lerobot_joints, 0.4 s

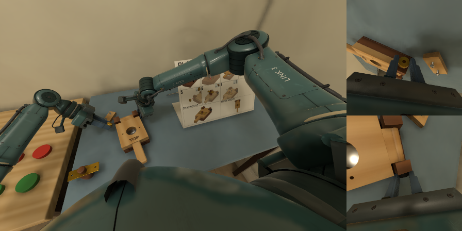R joints 98 17 -116 92 -104 46 -19, 532 9 44, 37 27 -89, 89 17 42, 25. L joints 48 36 -40 81 89 -91 -45, 503 165 44, -10 -60 -79, 95 17 -25, 27. Torso joints 400. Base. Head -18 48. Camera 104 -24 466, 64 -21 -74, -31 -95 0
{"right_j1.pos": 98.2, "right_j2.pos": 16.8, "right_j3.pos": -116.3, "right_j4.pos": 92.1, "right_j5.pos": -104.5, "right_j6.pos": 45.7, "right_j7.pos": -18.8, "right_grip.pos": 23, "left_j1.pos": 47.6, "left_j2.pos": 36.4, "left_j3.pos": -39.9, "left_j4.pos": 81.4, "left_j5.pos": 88.9, "left_j6.pos": -90.6, "left_j7.pos": -45.2, "left_grip.pos": 25, "t1.pos": 399.7, "forward.pos": 0.0, "left.pos": 0.0, "turn_left.pos": 0.0, "pan.pos": -18.0, "tilt.pos": 48.1}

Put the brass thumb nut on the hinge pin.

{"right_j1.pos": 98.2, "right_j2.pos": 16.8, "right_j3.pos": -116.3, "right_j4.pos": 92.1, "right_j5.pos": -104.5, "right_j6.pos": 45.7, "right_j7.pos": -18.8, "right_grip.pos": 19, "left_j1.pos": 48.5, "left_j2.pos": 35.8, "left_j3.pos": -40.9, "left_j4.pos": 80.7, "left_j5.pos": 89.3, "left_j6.pos": -90.3, "left_j7.pos": -45.0, "left_grip.pos": 17, "t1.pos": 399.5, "forward.pos": -0.2, "left.pos": -0.2, "turn_left.pos": 0.0, "pan.pos": -17.9, "tilt.pos": 48.0}
